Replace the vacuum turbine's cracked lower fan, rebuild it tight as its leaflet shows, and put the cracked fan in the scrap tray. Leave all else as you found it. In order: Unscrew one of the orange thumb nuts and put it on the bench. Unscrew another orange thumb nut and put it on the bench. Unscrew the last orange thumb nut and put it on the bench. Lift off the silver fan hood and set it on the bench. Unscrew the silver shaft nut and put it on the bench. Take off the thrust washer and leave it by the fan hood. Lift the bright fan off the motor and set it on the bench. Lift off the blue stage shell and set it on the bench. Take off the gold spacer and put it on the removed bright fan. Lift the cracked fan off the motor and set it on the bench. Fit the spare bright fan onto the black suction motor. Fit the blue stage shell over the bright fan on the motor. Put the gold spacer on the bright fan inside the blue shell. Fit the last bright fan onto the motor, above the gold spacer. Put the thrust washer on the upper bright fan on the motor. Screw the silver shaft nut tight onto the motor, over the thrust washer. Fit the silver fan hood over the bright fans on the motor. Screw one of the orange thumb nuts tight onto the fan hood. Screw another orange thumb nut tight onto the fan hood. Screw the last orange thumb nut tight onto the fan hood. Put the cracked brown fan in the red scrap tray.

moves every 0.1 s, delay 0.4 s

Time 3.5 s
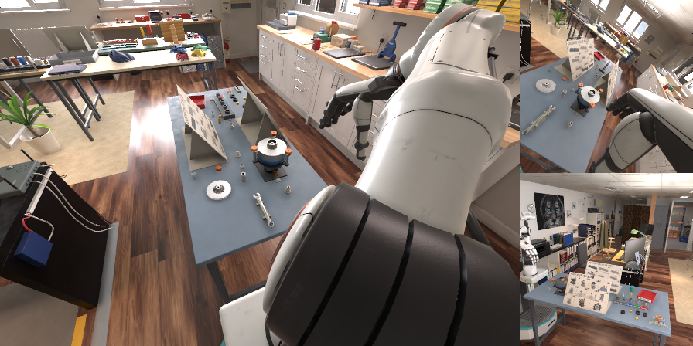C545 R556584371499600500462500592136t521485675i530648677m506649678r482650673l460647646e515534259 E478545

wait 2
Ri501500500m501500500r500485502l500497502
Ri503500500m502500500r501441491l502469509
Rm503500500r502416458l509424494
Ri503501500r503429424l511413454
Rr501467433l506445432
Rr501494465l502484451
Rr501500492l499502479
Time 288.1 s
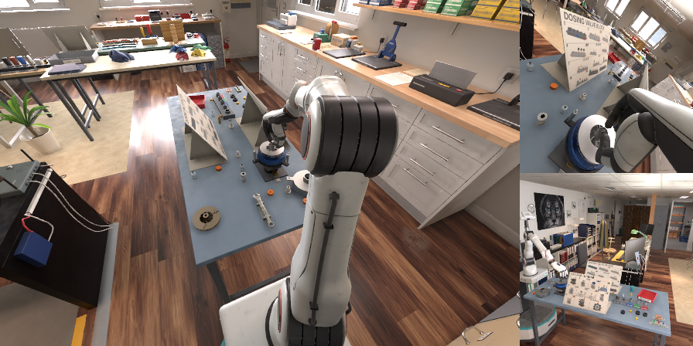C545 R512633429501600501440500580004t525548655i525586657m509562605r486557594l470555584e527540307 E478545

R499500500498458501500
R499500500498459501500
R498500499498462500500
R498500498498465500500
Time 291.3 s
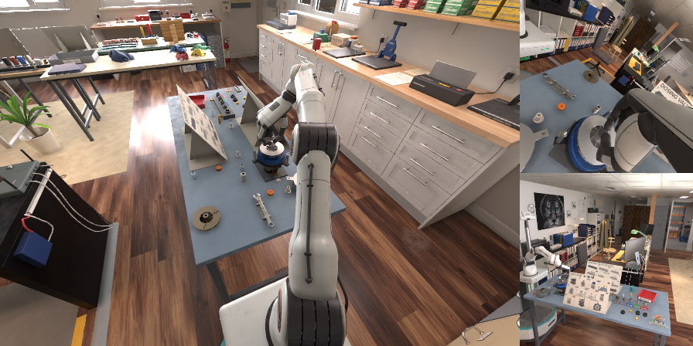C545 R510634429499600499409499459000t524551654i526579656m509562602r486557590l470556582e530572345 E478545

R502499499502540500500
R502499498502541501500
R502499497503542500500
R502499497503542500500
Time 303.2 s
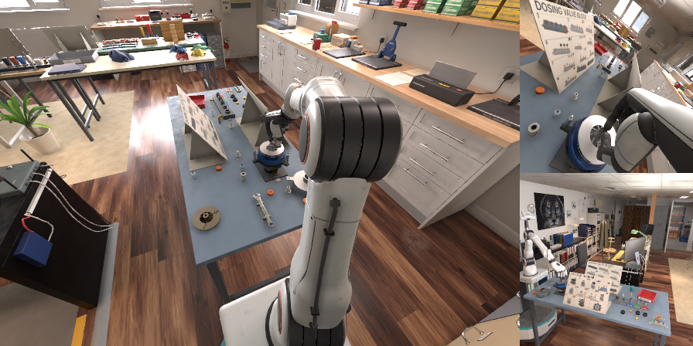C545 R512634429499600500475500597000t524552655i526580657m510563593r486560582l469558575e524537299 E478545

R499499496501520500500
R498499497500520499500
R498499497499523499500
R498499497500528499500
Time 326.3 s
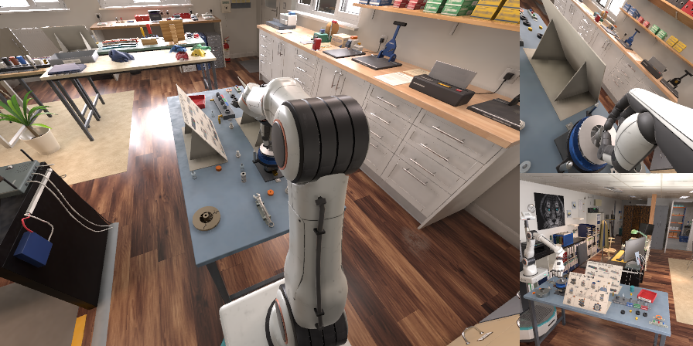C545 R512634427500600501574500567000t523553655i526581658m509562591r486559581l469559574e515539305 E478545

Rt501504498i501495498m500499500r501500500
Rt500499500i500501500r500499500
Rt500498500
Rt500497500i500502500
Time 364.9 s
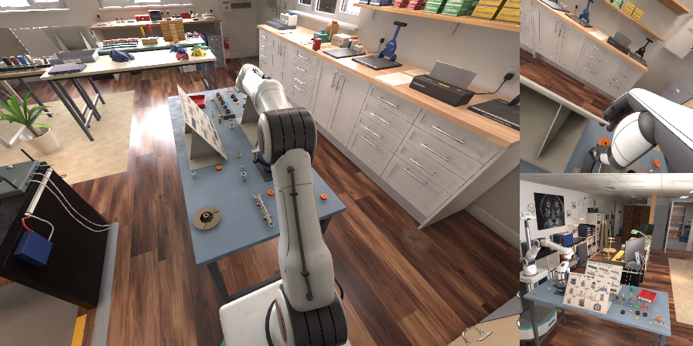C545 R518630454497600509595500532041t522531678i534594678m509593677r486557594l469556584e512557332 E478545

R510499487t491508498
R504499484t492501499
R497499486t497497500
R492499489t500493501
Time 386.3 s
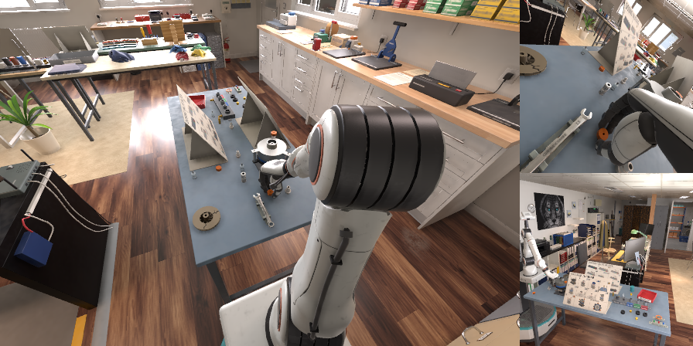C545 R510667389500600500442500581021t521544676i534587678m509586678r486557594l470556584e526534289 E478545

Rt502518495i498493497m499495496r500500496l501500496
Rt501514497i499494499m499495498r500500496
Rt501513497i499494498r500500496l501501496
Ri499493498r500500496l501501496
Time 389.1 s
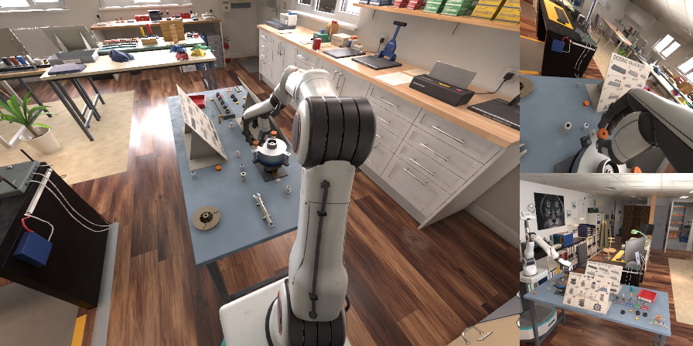C545 R494627424500600500411500546017t521546676i534584678m509583678r485561579l469560572e525542312 E478545

hold
R500499498
hold
R501499498
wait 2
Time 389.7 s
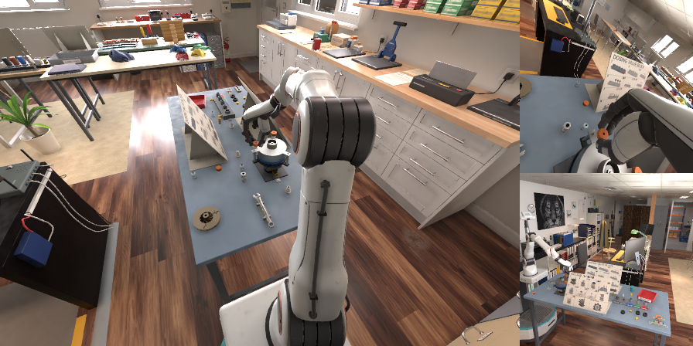C545 R494627424500600500411500546017t521546676i534584678m509583678r485561579l469560572e525542312 E478545

hold
R497499495
R495499491
R495499491
R497499494
R499501497499499500500
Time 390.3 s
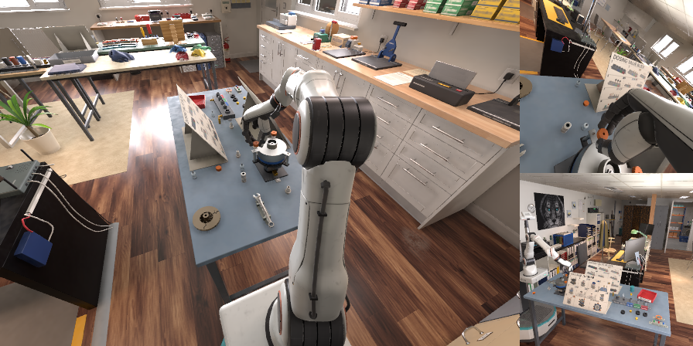C545 R494627423500600500411500546017t521546676i534584678m509583678r485561579l469560572e524542311 E478545

R500502498
R501504499
R500505499
R500505499
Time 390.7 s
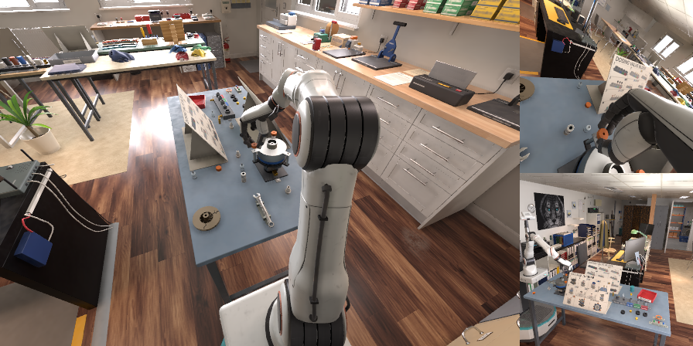C545 R492628421500600500411500546017t521546676i534584678m509583678r485561579l469560572e524541310 E478545

R500504499
R500502499
hold
hold
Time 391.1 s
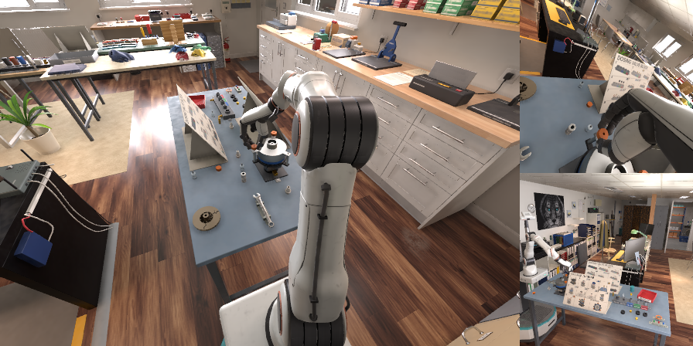C545 R492630421500600499411500546017t521546676i534584678m509583678r485561579l469560572e524541310 E478545

R500500499500514500500
R500500499500529500500
R500500498501534500500
R499500498501529499500
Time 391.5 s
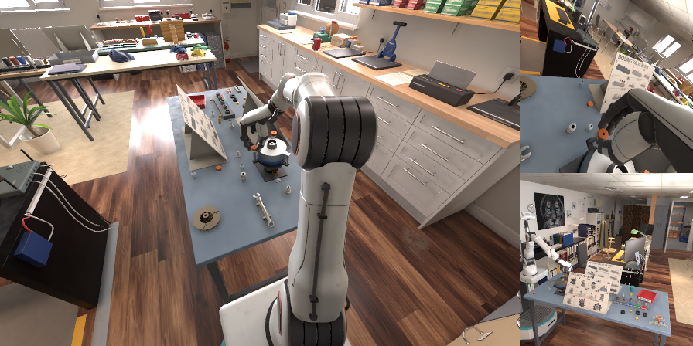C545 R492631421500600500411500546017t521545676i534584678m509583678r485561579l469560572e524541311 E478545

R499500499501524499500
R499500499501522499500
R499499499501522499500t504518495
R499499499501522500500
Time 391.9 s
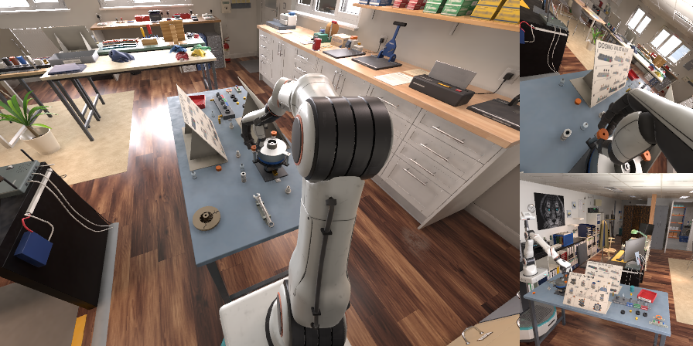C545 R492631421500600499439501579017t520545676i534584677m509583678r485561579l469560572e522537300 E478545

R499499499501521500500
R498499499501520499500
R498499499500520499500
R498499499500521499500
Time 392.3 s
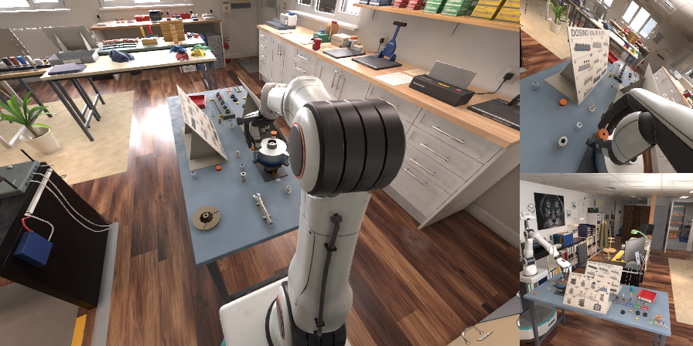C545 R492631420499600499469501595017t521545676i534584677m509583678r485561579l469560572e521535294 E478545

R498499499501521499500
R498499500501517499500
R498499500500509500500
R498499500500502500500
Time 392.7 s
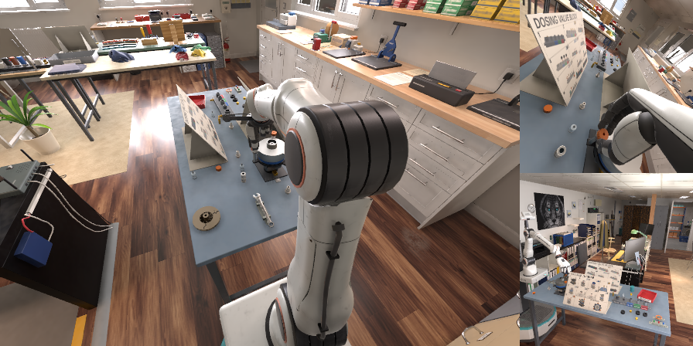C545 R492631420499600499500501600017t520545676i534584677m509583678r485561579l469560572e519535292 E478545

hold
hold
Rt503510497i499496499m500496498
Rt500501500i500499500m500499500
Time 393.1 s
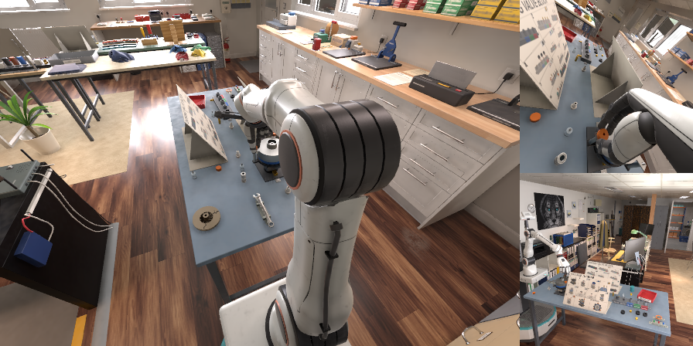C545 R492631420500600500516500599017t520545676i534584677m509583678r485561579l469560572e518535292 E478545

Rt500499500i500501500m500501500
Rt500499500i500502500m500502500
Rt501499500i500502500m500502500
Rt501498500i500503500m500502500
Rt501494500i500507500m500509500r500499502l500499502
Rt501494500m500510499r500497509l501497507
Rt501498500m500507500r500499507l501498505
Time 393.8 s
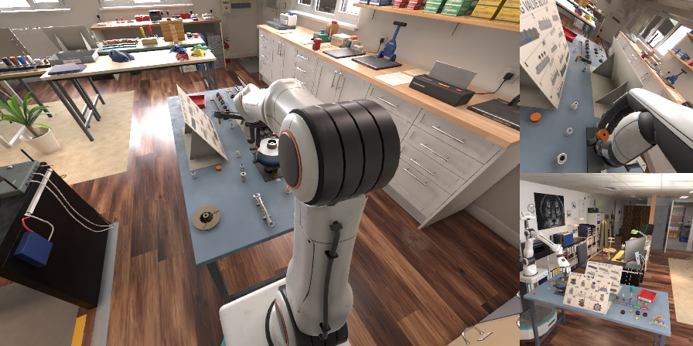C545 R492631420500600500515500599022t519543677i534586678m509586678r485561579l469560572e518535292 E478545

Rt501501500i500502500m500501500r500499504l501498508
R501498502r500500503l501499506
R503497507
R502497511r500500503
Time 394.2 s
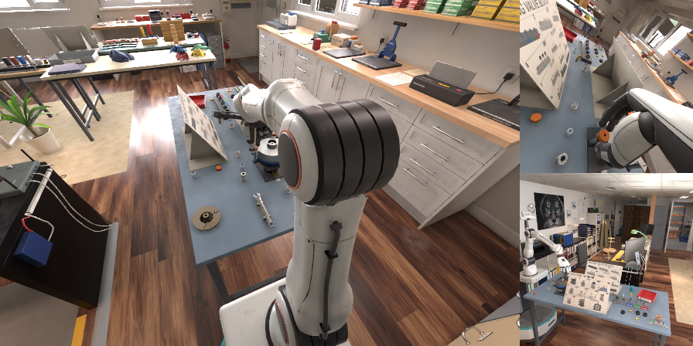C545 R492631420500600500515500599035t521537677i534592678m509595678r486558586l469557578e518535292 E478545

R496498510t500502500r500500503l501500502
R492498510t500507499r500500503
R493499512t501511498
R499499514t501513498r500499502
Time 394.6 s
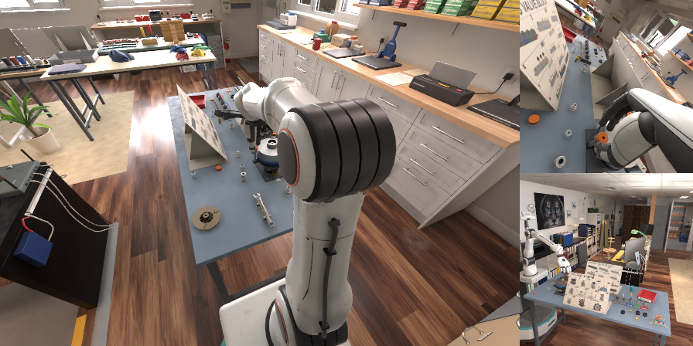C545 R492630423499600499515501599039t521533677i534593678m509594678r486558590l470556583e518536295 E478545

R505499514t499515497
R511499511t497514497
R515499506t495509498
R516499501t493504499
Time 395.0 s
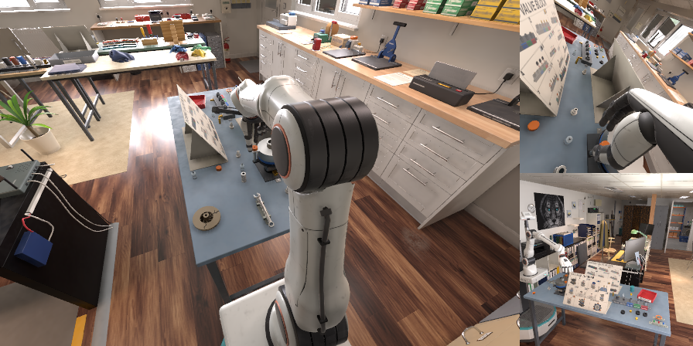C545 R489630428500600499516501599040t525533678i534593678m509594678r486558593l470556585e517537299 E478545

R514499496t496499500
R511499491t499495501
R507499488t501493502
R502499486t501491502
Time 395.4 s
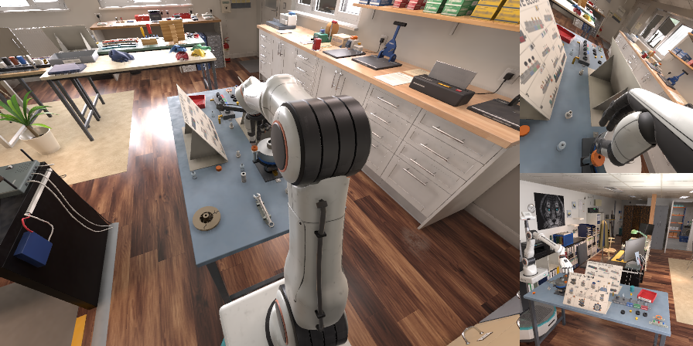C545 R494630431499600499516501599025t521548675i534593678m509594678r486557593l470556585e517538301 E478545

R496500486t502489503
R491501487t503487503
R487501491t505486503
R483501495t509487503
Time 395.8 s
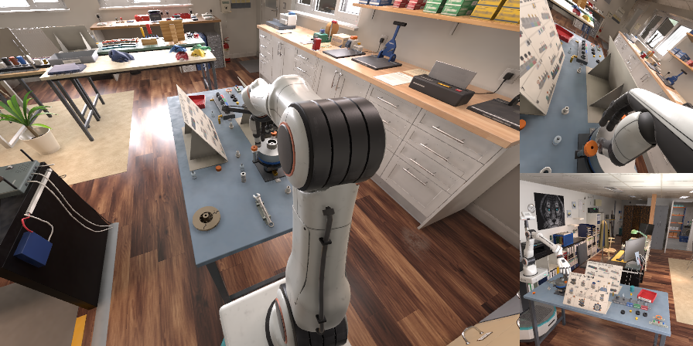C545 R497630427500600500515500599024t519548674i534593678m509594678r486557593l470556585e518536297 E478545

R483501502t511494501
R487500508t510501500
R493500511t505505499
R498500513t502507499
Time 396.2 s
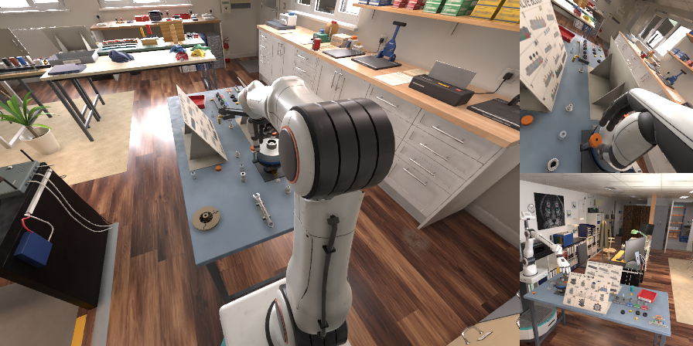C545 R493630424500600500515500599041t517532678i534593678m509594678r486557593l470556585e518536295 E478545

R504499512t499508499
R509499510t497508499
R513499506t495508499
R516499501t492507499
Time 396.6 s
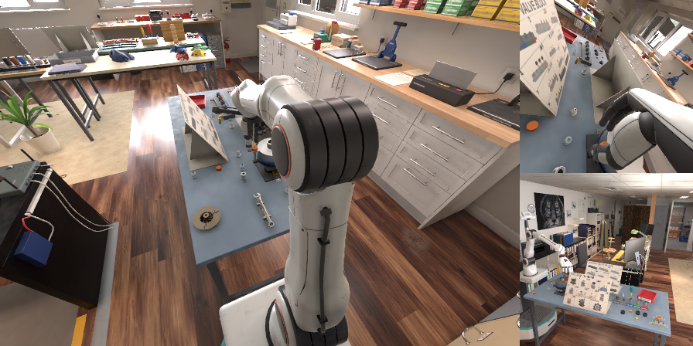C545 R489630428500600499515501599041t527532678i534593678m509594678r486557593l470556585e516537299 E478545

R517499495t489504499
R514499490t488499500
R508501486t491495501
R503501485t493491502
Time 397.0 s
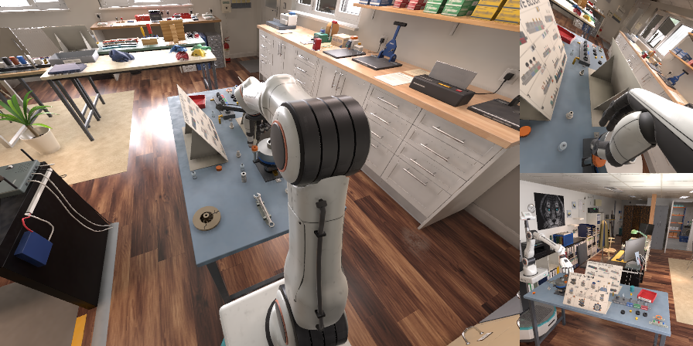C545 R493630431499600499516501599029t530544676i534593678m509594678r486557593l470556585e517538301 E478545

R497500485t497490502
R492500487t500490502
R488500491t504490502
R485500496t507492502
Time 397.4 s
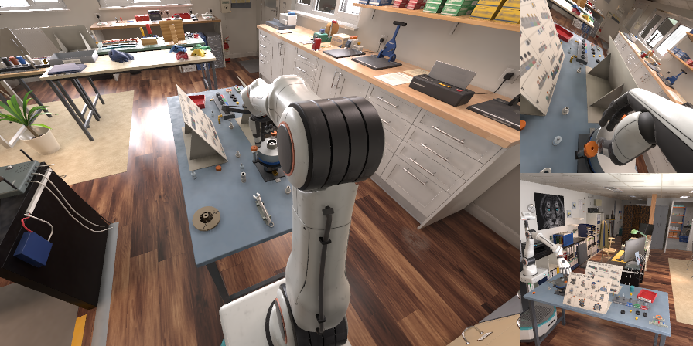C545 R497630427499600500516500599027t517546675i534593678m509594678r486557593l470556585e518536297 E478545

R484500502t510496501
R487499507t511502500
R492499511t510507499
R498499513t507510499
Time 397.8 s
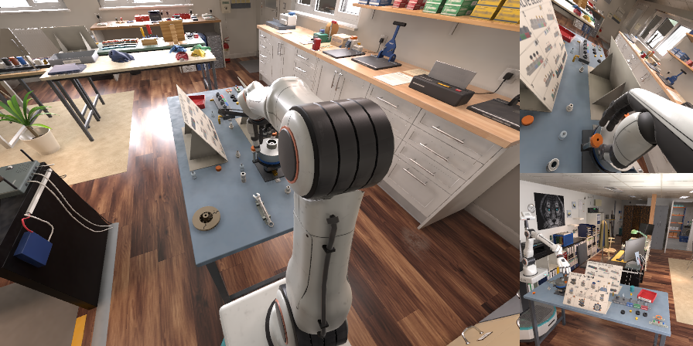C545 R493630424500600500515500599039t512533677i534593678m509594678r486557593l470556585e518536295 E478545

R504499514t503512498
R510499511t500513498
R514499507t496511498
R515499501t493507499
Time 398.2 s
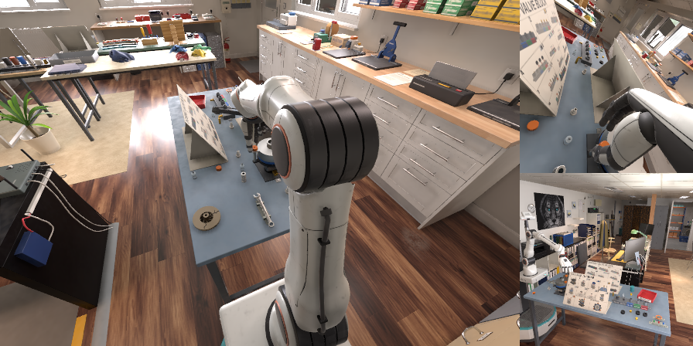C545 R489630428500600499515501599042t525530678i534593678m509594678r486557593l470556585e516537299 E478545

R516499496t490503499
R512499490t492499500
R508500487t494496501
R502500485t496492502
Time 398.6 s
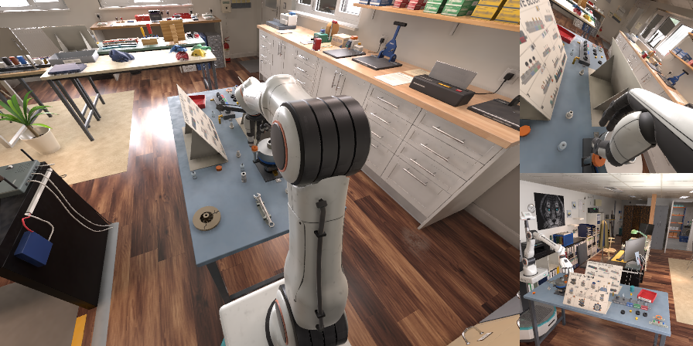C545 R494630431500600499516501599027t527545675i534593678m509594678r486557593l470556585e517538301 E478545

R497500485t498490502
R492500487t501489503
R487500492t504489502
R485501496t507490502
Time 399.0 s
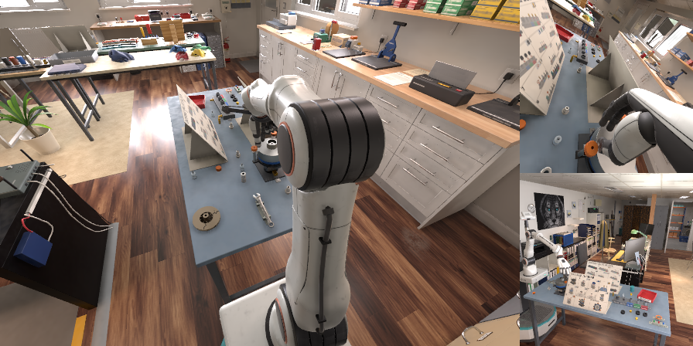C545 R497630427499600500515500599024t517548674i534593678m509594678r486557593l470556585e518536297 E478545

R484501502t510494502
R487501508t511500501
R492500512t509506500
R498499513t506509499
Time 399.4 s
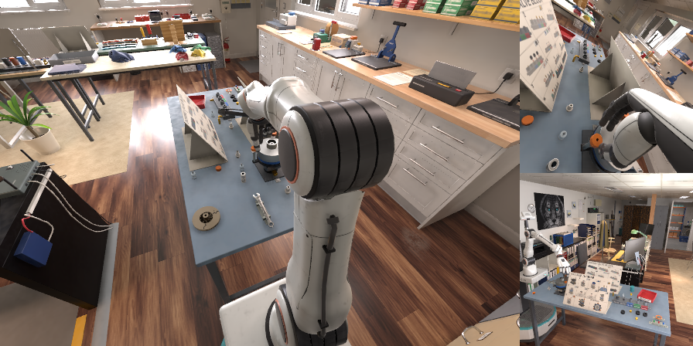C545 R493630424500600500515500599038t513534677i534593678m509594678r486557593l470556585e518536295 E478545

R503499513t503512498
R509499511t500513498
R513499508t496513498
R516499502t493511498
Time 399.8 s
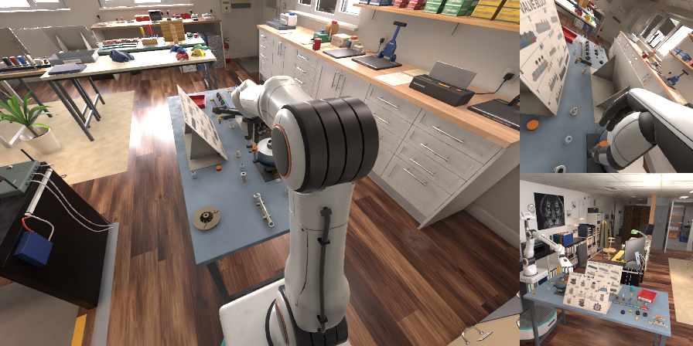C545 R489631428500600499515501599043t526529678i534593678m509594678r486557593l470556585e516537299 E478545

R517499496t490507499
R516499492t487504499
R513499488t485500500
R509499485t478496500
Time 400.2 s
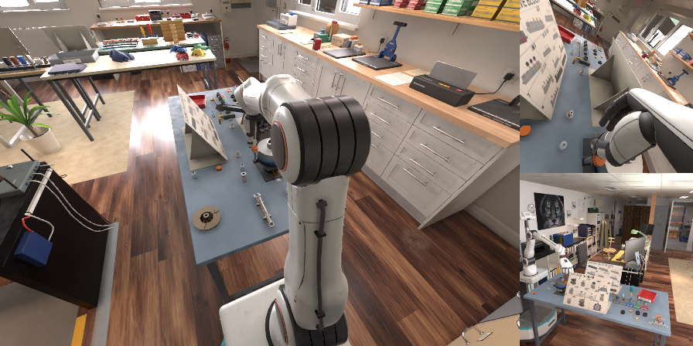C545 R493631431499600499516501599031t534541676i534593678m509594678r486557593l470556585e517538301 E478545

R501501484t482489502
R493503486t485484503
R488502491t494485503
R488500492t501488502
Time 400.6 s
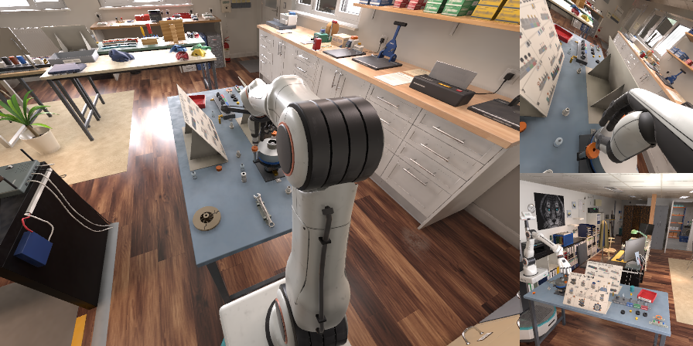C545 R497630427499600501516500599017t525555673i534593678m509594678r486557593l470556585e518536297 E478545

R491499489t505492502
R496499488500496500500t508497501
R499500492500488500500t508503500
R501500497499481500500t507505499
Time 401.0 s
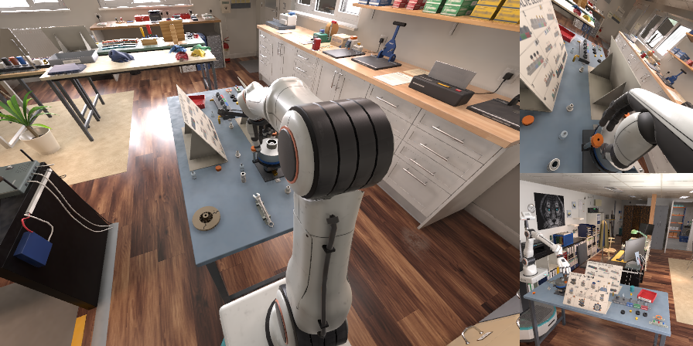C545 R493631423500600500516500599036t509536676i534593678m509594678r486557593l470556585e518536294 E478545

R502500499499478500500
R502500500500479501500t502503500
R502499500500480501500
R502499500500479501500
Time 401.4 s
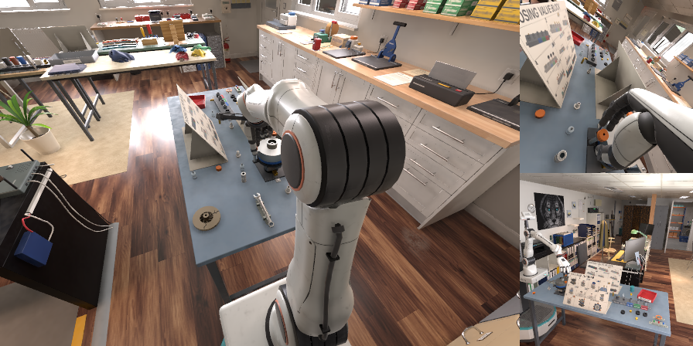C545 R492631420500600499499501600036t519536677i534593678m509594678r486557593l470556585e519535292 E478545

R501499500500480501500
R501499500500482501500
R501499500500489501500
hold
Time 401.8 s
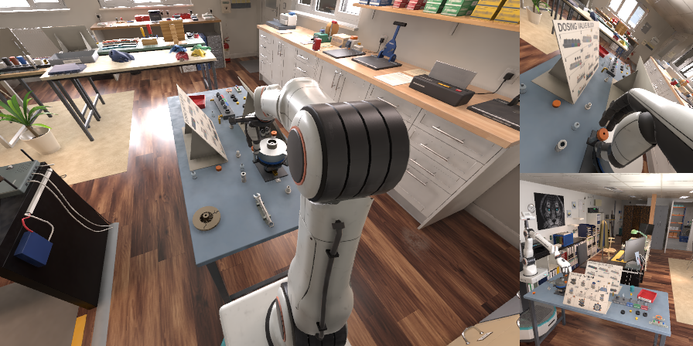C545 R492631420501600499467501594033t521539677i534593678m509594678r486557593l470556585e521535293 E478545

hold
Ri500501500
Rt500505500i500496500m500495500
hold
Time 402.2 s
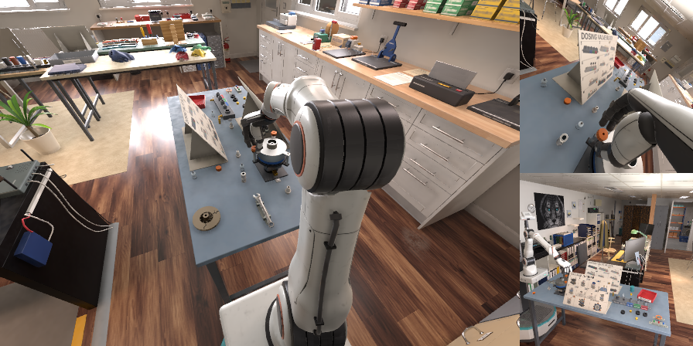C545 R492631420501600500451500587033t521539677i534593678m509594678r486557593l470556585e522536296 E478545

Rt500505500m500495500
Rt500505500i500496500m500495500
Rt500501500i500496500m500495500
Rt500499500i500496500m500495500
Ri500501500m500498500
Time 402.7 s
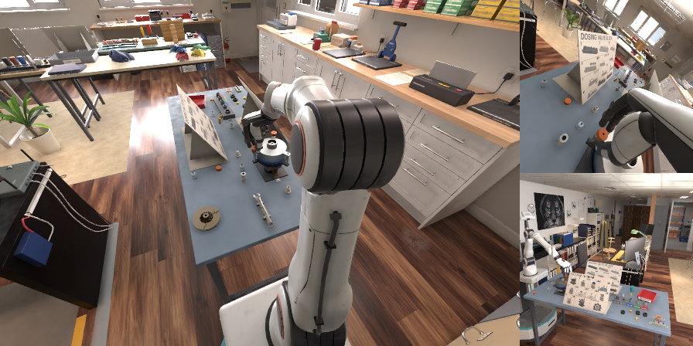C545 R492631420500600500452500588025t521543677i534590678m509590678r486557593l470556585e522536296 E478545

Rt501513497i499496499m500496498r500500499l500500498
Rt502523493i498491497m499491495r500500496l500500496
Rl501500496
R500499499500505500500t502519494r500500496l501501496
R500499499500514500500t503520494i498491497m500491496r500500496l501501496
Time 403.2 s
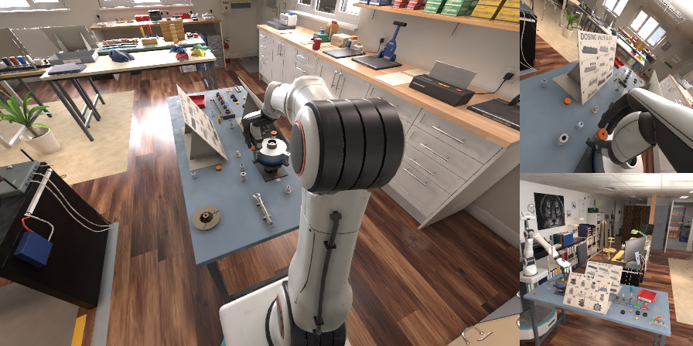C545 R492631420500600500452500588021t521543677i534587678m509585678r486557593l470556585e522536296 E478545

R500498499501519500500t503522493i498489497m500490496r500501496
R500498499501520500500t505524492i498488496r500501496l500501497
R500499499500521500500t506526491i498488496m499488495r500501496l500501497
R500499500500521499500t508526491m499487494r500501496l500501497
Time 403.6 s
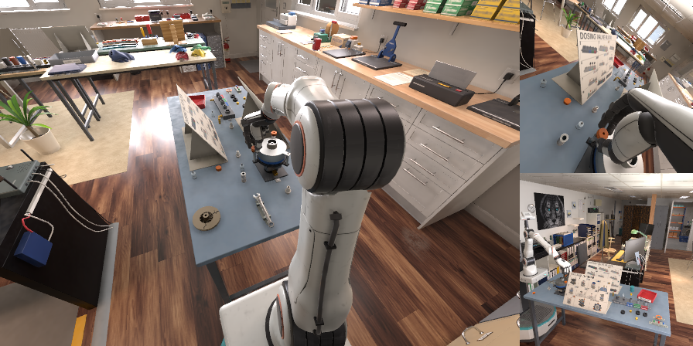C545 R492631420500600499457501590017t520547676i534586678m508584677r486557589l470556580e521535294 E478545

R500498500500522499500r500501496l500501497
R500498499500522499500t510526491l500501497
R500498499500523499500t511526491r499502498
R500498500500523499500
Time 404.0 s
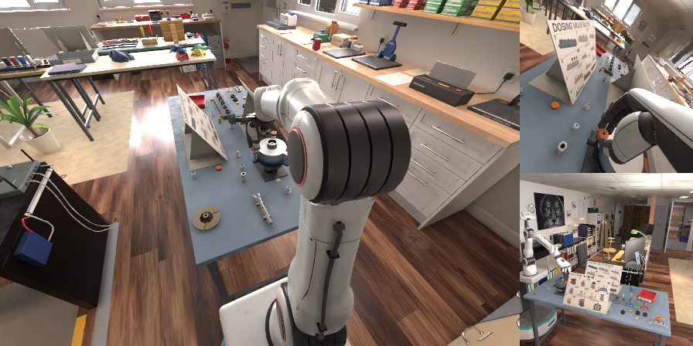C545 R492631420499600499487501599016t516548676i534584677m509585678r486558584l470558576e520535292 E478545

R500498500500527500500
R500498500500536500500t513526492m499486494r500502499
R500498500500543499500
R500498500500545499500
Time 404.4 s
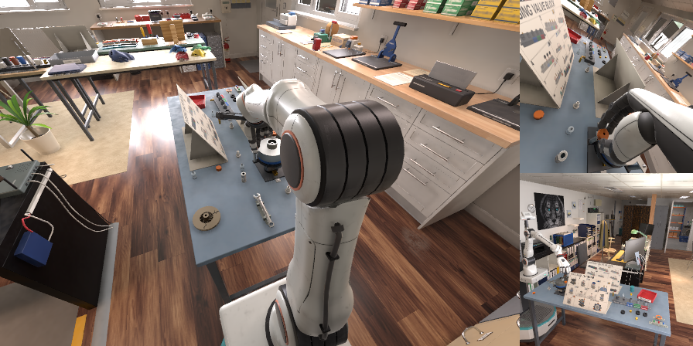C545 R492631420499600499520501598015t516548675i534584677m509585678r486560580l469559573e518535293 E478545

R501499500499546499500t515526491i496489496
R501499500499547499500
R499499500499546500500t518526491m500490495
R499499501499545500500
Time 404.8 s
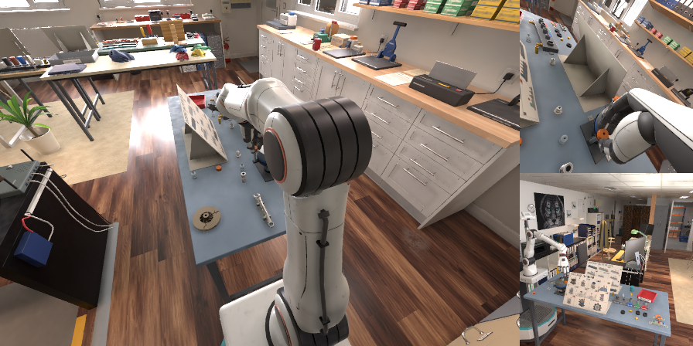C545 R492631420499600501568500573014t514549676i535584677m508584677r486561579l469559572e511539302 E478545

R499499502499541500500t512524492i498489496
R500499502498537501500
R501500501498534501500
R501500501499523501500
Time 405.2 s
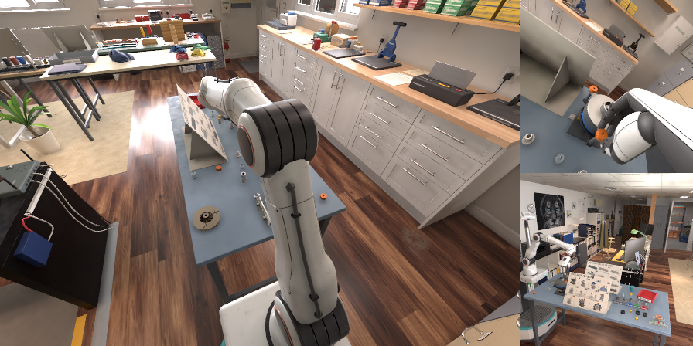C545 R492631419500600502599500513011t512550675i533585677m508579675r486561579l469559572e502549319 E478545

Rt516519494m500491496
Rt516519495m500492497
R501501501
Rt515518495
